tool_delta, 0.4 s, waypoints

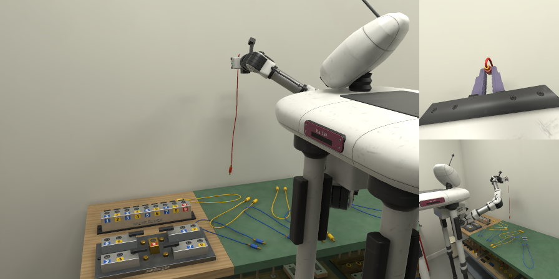R 121 131 1606, -25 7 97, 97 -2 25, 13. Base. Camera 774, -1 29 96, 100 2 0

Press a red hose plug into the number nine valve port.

R498503500500499500487 B500500500
